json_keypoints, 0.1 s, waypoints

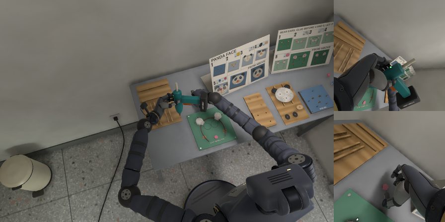R 684 -167 31, 1 14 -99, 100 -4 0, 31, tips 15 15 108, 16 79 109, 6 43 74, -10 40 66, -21 39 59. L 629 14 351, -20 -98 3, -86 19 46, 35, tips 15 -24 124, 21 -74 125, 4 -75 125, -13 -75 121, -28 -71 109. Base. Camera 181 314 1440, 35 -19 -92, -50 -87 -1
{"right": {"points": [683.0, -183.7, 150.3, 658.3, -166.0, 31.4, 709.7, -168.2, 31.5], "thumb": [15.4, 14.6, 108.5], "index": [15.6, 78.8, 108.7], "middle": [6.3, 43.3, 74.0], "ring": [-9.6, 39.9, 65.8], "little": [-21.0, 39.3, 59.2]}, "left": {"points": [653.5, 131.3, 346.5, 605.6, 19.2, 363.3, 653.3, 8.5, 337.7], "thumb": [15.1, -24.2, 124.3], "index": [20.9, -74.1, 125.4], "middle": [3.7, -74.7, 124.8], "ring": [-12.9, -75.1, 121.3], "little": [-28.0, -71.3, 108.7]}, "base": [0.0, 0.0, 0.000]}

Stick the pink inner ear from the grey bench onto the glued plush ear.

{"right": {"points": [682.7, -182.4, 125.2, 661.6, -164.9, 6.2, 706.6, -166.9, 6.4], "thumb": [16.4, 18.6, 106.5], "index": [15.9, 74.6, 106.7], "middle": [6.3, 43.4, 73.5], "ring": [-9.6, 40.8, 65.8], "little": [-20.8, 39.3, 59.3]}, "left": {"points": [653.5, 131.3, 345.6, 611.7, 18.1, 361.0, 646.6, 9.9, 341.6], "thumb": [19.1, -64.4, 106.3], "index": [19.9, -49.6, 119.0], "middle": [4.4, -65.1, 122.9], "ring": [-12.7, -71.5, 120.9], "little": [-27.9, -68.4, 108.4]}, "base": [0.1, 0.0, -0.001]}
